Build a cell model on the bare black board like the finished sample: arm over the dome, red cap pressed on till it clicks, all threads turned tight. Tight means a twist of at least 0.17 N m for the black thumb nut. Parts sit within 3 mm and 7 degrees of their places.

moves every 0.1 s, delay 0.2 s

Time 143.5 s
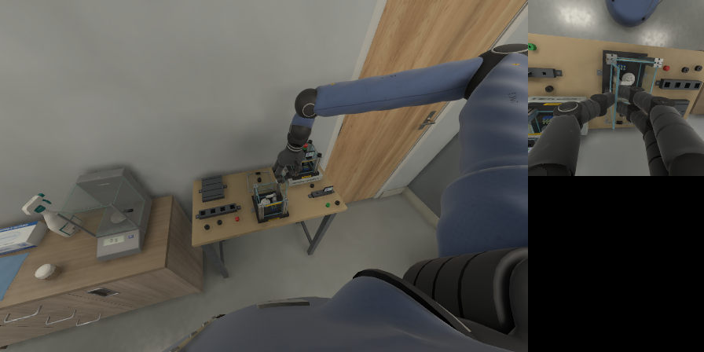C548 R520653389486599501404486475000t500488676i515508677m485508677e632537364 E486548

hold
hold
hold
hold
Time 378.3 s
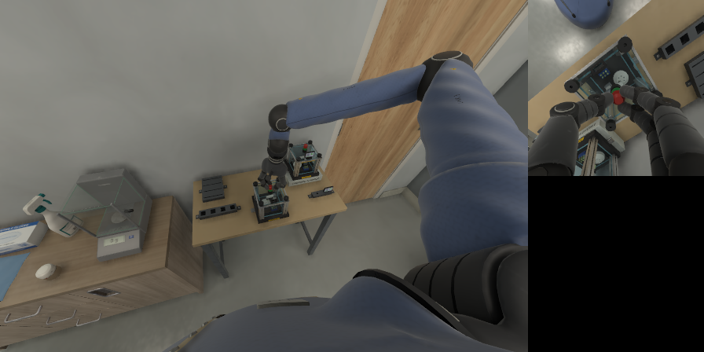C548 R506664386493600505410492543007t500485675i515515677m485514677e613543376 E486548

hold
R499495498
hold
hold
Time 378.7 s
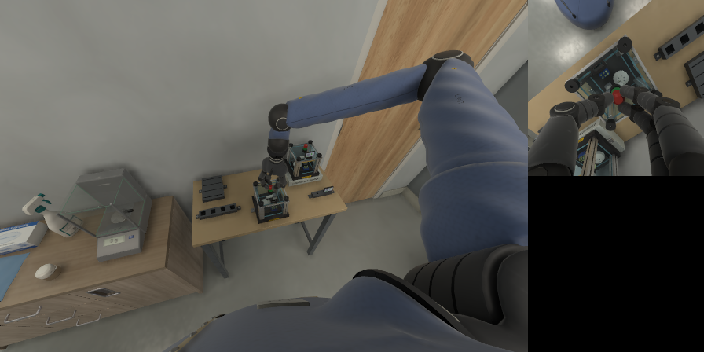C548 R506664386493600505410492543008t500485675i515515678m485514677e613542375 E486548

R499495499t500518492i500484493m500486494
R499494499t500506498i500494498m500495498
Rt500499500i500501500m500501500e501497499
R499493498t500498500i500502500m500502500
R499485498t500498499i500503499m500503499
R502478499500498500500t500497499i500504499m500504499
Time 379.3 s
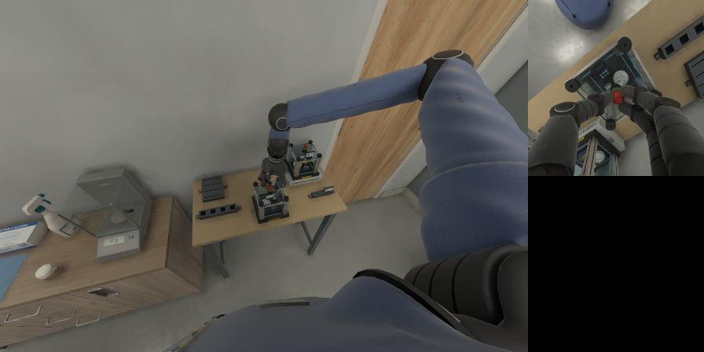C548 R506663386493600505410492543012t500482676i515517678m485516678e613541375 E486548

R509476502500493500500t500493500i500508500m500509500
R518478505500486500500t500493501e522487487
R531485509500476500500e532490481
R542494511499468500500t500497501m500502501e537496477
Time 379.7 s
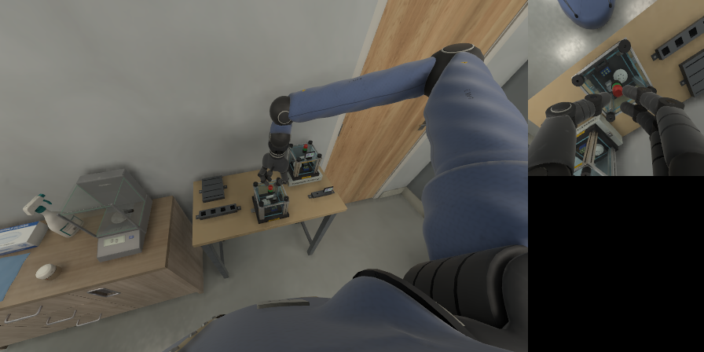C548 R509655387492600504407491536022t500477676i515522678m485522677e619536372 E486548

R547503512499464499500e540503476
R547507513500463499500e533503478
R546510513500463500500e528497479
R545512513500464500500e526497480
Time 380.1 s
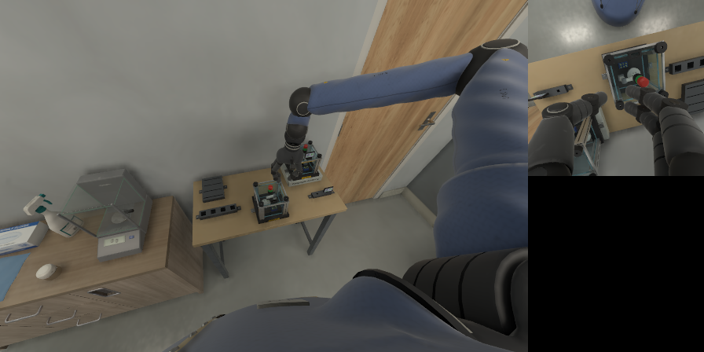C548 R526654392492600500401492491029t500474677i515525678m485525678e633536363 E486548

R545514512501464499500e521502483
R546516513501463499500e520505484
R546518513500463500500e519506485
R546520512500463500500e516507487
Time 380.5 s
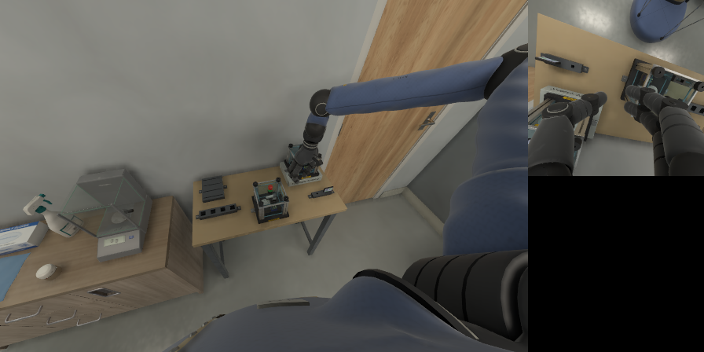C548 R546660398493600496420492441029t500474677i515525678m485525678e643535355 E486548

R545521512501464499500e511506491
R544522512501465499500e510510492
R544524512501465499500e510514492
R543526512501466500500e511521491
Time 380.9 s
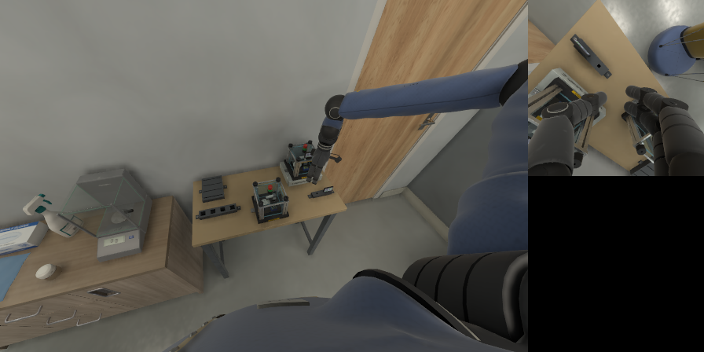C548 R566669404496600493461492408030t500473677i515525678m485525678e648538350 E486548

R540528511501468500500e507523494
R536531510501471500500
R526530507501478499500
R515525503501487499500e500519501
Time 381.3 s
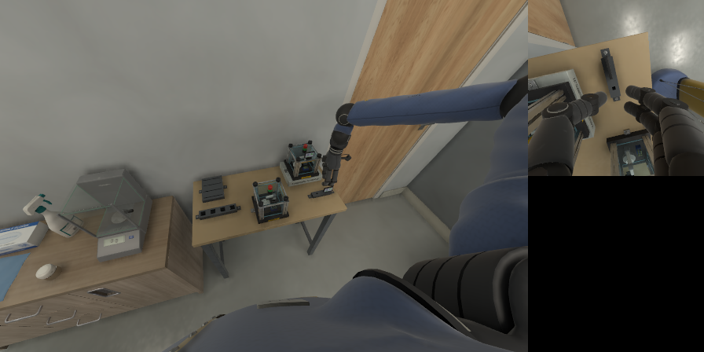C548 R584681409499600492508492401030t500473677i515525678m485525678e652545347 E486548

R505515501e502519500
R501506498501499500500
R499499499
hold
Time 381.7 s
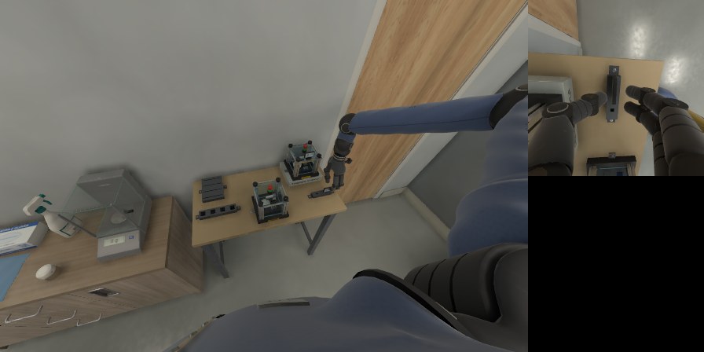C548 R590691411501600492524492403030t500473677i515525678m485525678e652551347 E486548

hold
hold
hold
R499507499500500499500t500505500i500495500m500494500
R500514499
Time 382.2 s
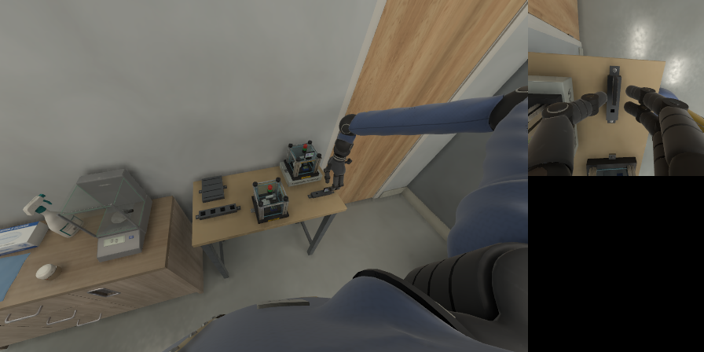C548 R590691411501600493524493403030t500473677i515525678m485525678e652551347 E486548

R500516498t500505500m500494500
R500512498t500505500i500495500m500494500
R499508498t500505500i500495500m500494500
R499505499t500505500i500495500m500494500
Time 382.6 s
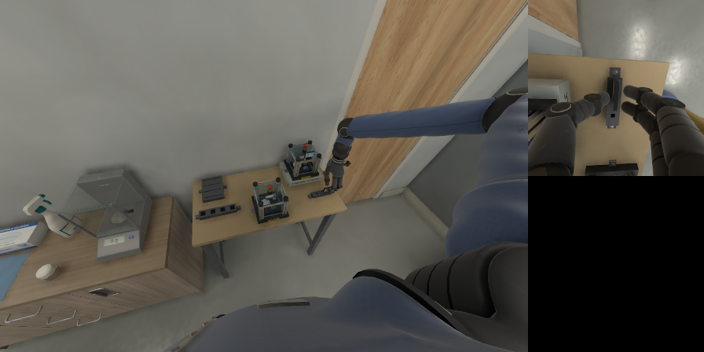C548 R590697411502600493524492403019t500479677i515521678m485519678e650554349 E486548

Rt500505500i500495500m500494500
Rt500505500i500495500m500494500
Rt500505500i500495500m500494500
Rt500502499i500499500m500498499
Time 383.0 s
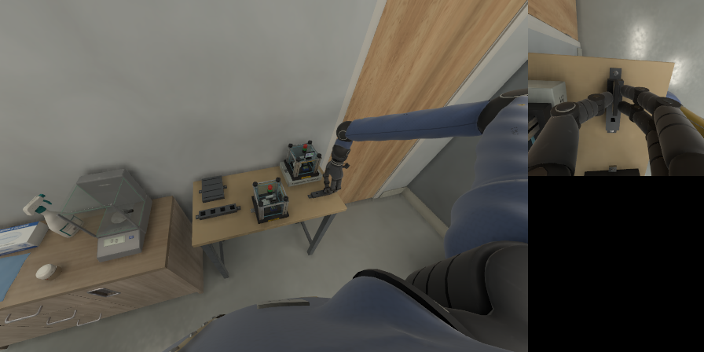C548 R590699411502600493524492403007t500485677i515515678m485513679e650555349 E486548

Rt500508496i500495497m500493496
R500497499t500515493i500489495m500487494
R499488498t500520490i500486493m500484492
R498476498t500519491i500486494
R490466494m500484493
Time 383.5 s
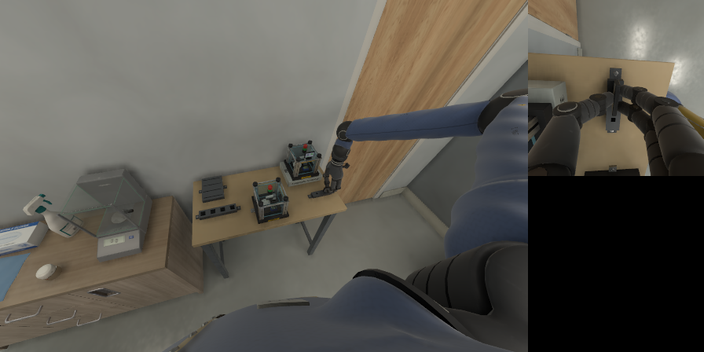C548 R590699411502600493524492403003t500487676i515513678m485511678e651554348 E486548

R481462489
R470462485
R462465482
R456468480e487486512
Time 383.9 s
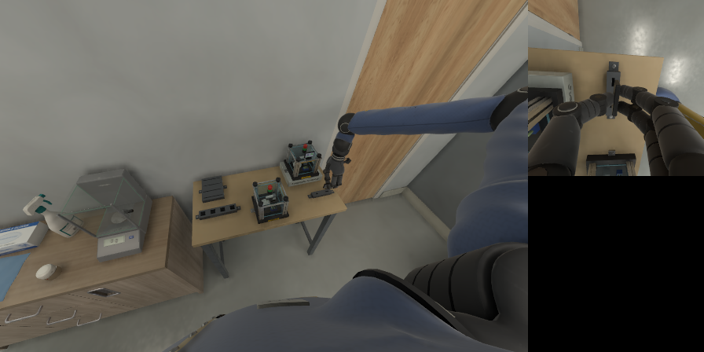C548 R585685408501600494524493403002t500487676i515513677m485511678e652549347 E486548

R455471478e485485514
R454472478e484487515
R454474478
R453476477
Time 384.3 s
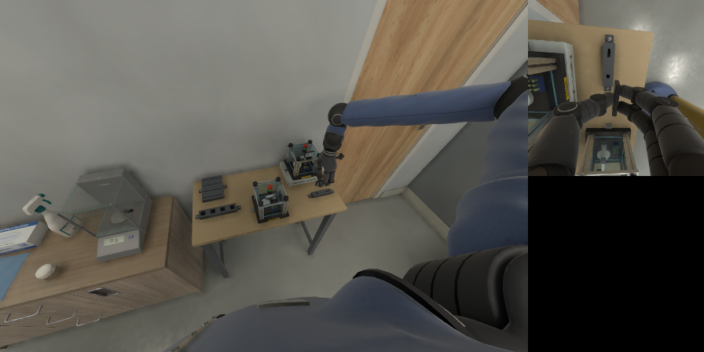C548 R568672400502600494524494403002t500487676i515513677m485511678e648543351 E486548

R453477476
R453479476e475488519
R451480476e467476522
R451481477499501500500e465476522
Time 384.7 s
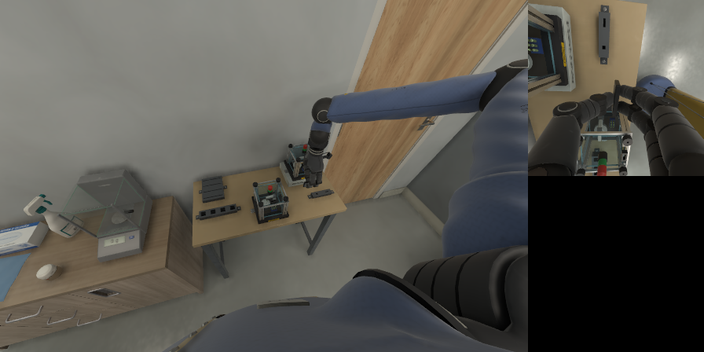C548 R548663391502600494524493403002t500487676i515513677m485511678e638540359 E486548

R451483476e466485521
R450487475e465492521
R450491476
R454500478
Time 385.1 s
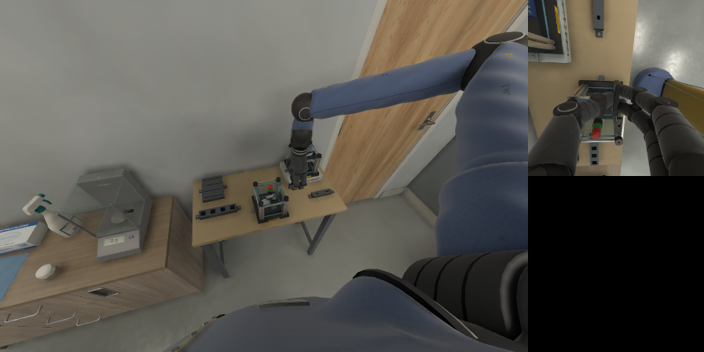C548 R528656381502600493523493403002t500487676i515513677m485511678e622531370 E486548

R460508480
R474516486
R488518493e490512506
R497512497
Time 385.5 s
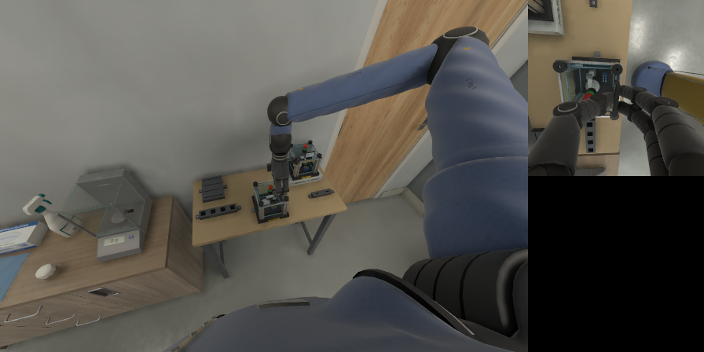C548 R510657373502600493523492403002t500487676i515513677m485511678e607533378 E486548

hold
hold
hold
hold
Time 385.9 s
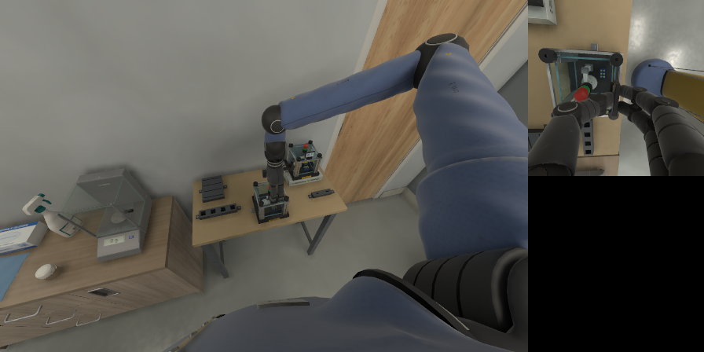C548 R509662372502600492523492403002t500487676i515513677m485511678e606535378 E486548

hold
hold
hold
R500501499501497500500
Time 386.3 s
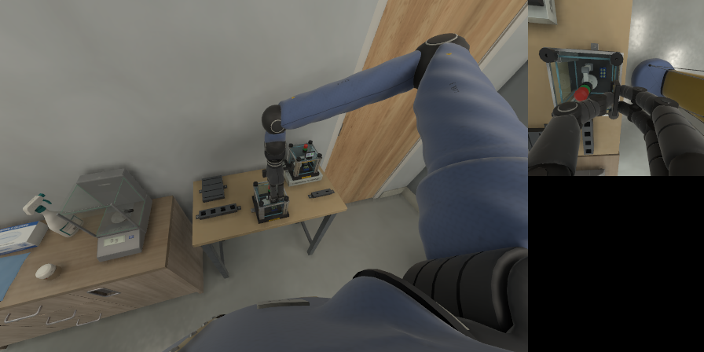C548 R509662372502600492523492403002t500487676i515513677m485511678e606535378 E486548

R500503499501494500500
R499504499
R498503498
R498503498
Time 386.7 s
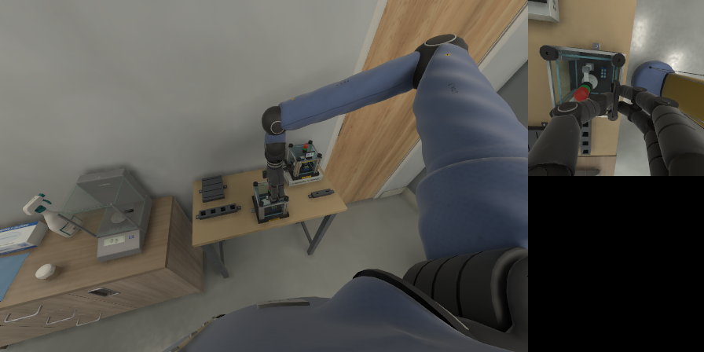C548 R509663372502600493529493404002t500487676i515513677m485511678e605535379 E486548

R499503498
R500502499
hold
hold
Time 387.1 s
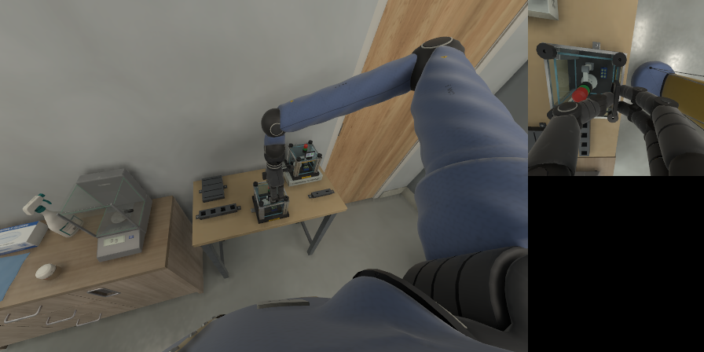C548 R509665372502600493529493404002t500487676i515513677m485511678e605537379 E486548

R499499498
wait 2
R499501499
R499503499
hold
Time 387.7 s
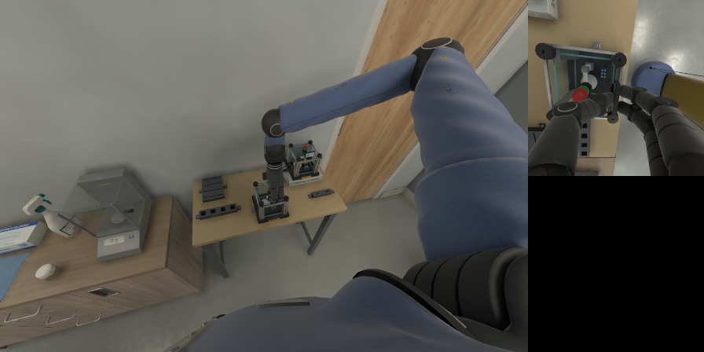C548 R509665372502600493529493404002t500487676i515513677m485511678e605537379 E486548

hold
hold
Rt500518492i500487495m500485494
R499498498t500509496i500494498m500493497
Rt500499500i500501500m500500499
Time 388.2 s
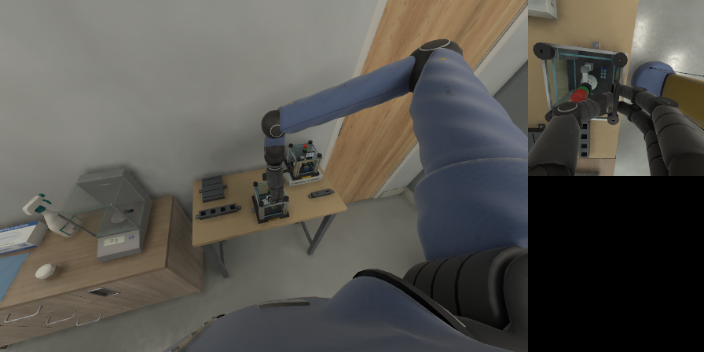C548 R508666372502600493529493404002t500487676i515513677m485511678e605538379 E486548

Rt500498500i500501500m500501500
R499496499t500497500i500503500m500502500
R499487499t500497500i500504500m500503500
R499476499t500492500i500509500m500511500
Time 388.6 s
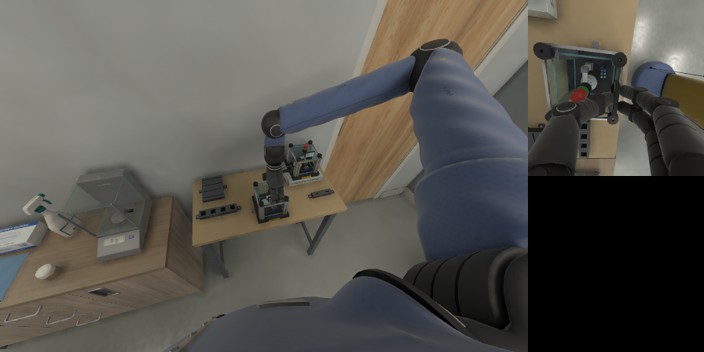C548 R508666372502600493529493404007t500484677i515515678m485513678e605537379 E486548

R499462498t500484500i500516500m500518500e506476494
R499451498t500485500i500514500m500517500e507469492
R500445496t500490500i500510500e509468490
R500444494e510469489
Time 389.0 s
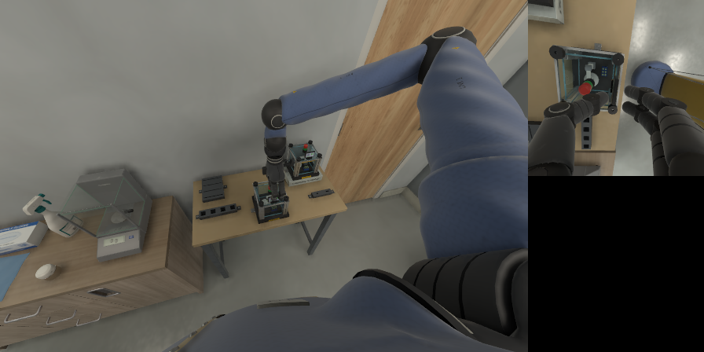C548 R508652372502600494529494404036t500470677i515529678m485528678e607528377 E486548

R502446487e511471488
R504452480t500499500e511472487
R506467472e508467486
R506485469e502466487
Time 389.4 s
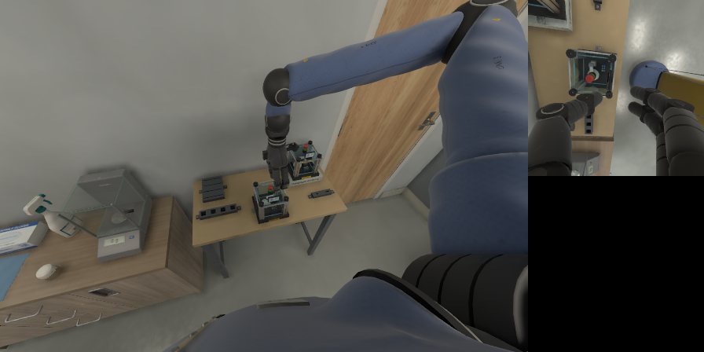C548 R510630367502600494529494404045t500466677i515533678m485533678e611515372 E486548

R505503475e498476492
R503512484e498493498
R501510493
hold
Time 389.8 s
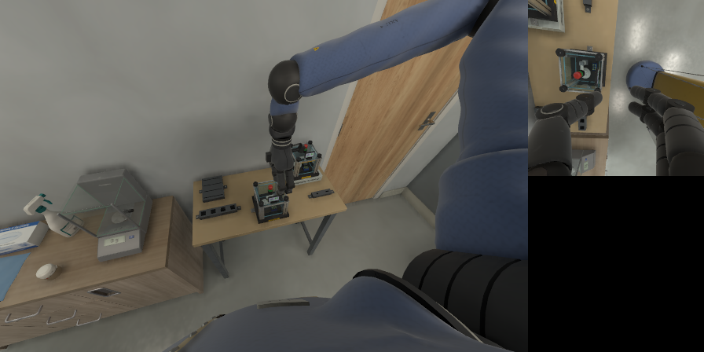C548 R512629358502600494529494404045t500466677i515533678m485533678e610504369 E486548

hold
hold
hold
hold
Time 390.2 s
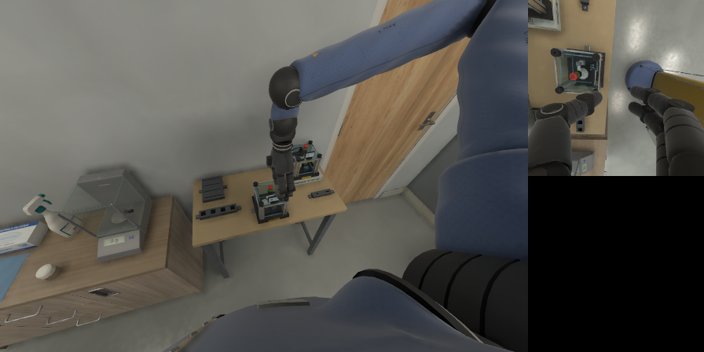C548 R512630357502600493529493404045t500465677i515533678m485533678e610505369 E486548

hold
hold
hold
hold
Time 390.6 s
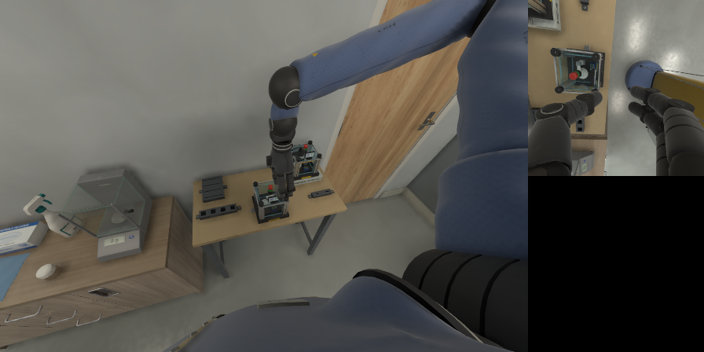C548 R512630357502600493529493404045t500465677i515533678m485533678e610505369 E486548

R499499498
hold
hold
hold
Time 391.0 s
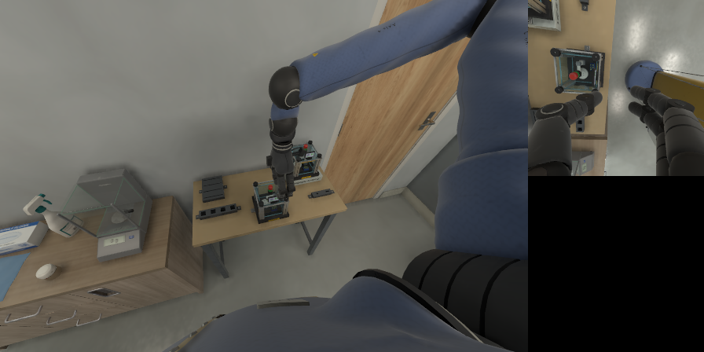C548 R512630357502600493529493404045t500465677i515533678m485533678e610505369 E486548

hold
hold
hold
hold
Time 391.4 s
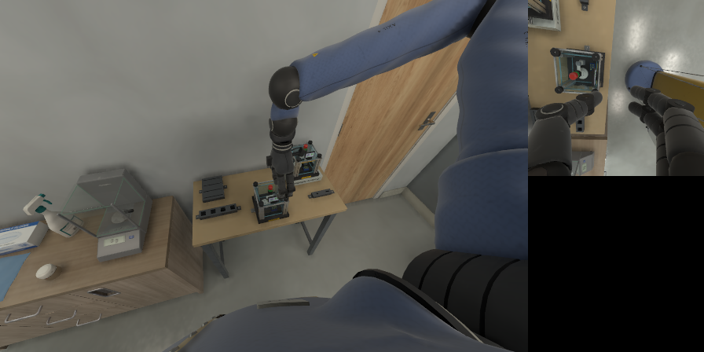C548 R512630357502600493529493404045t500465677i515533678m485533678e610505369 E486548

done
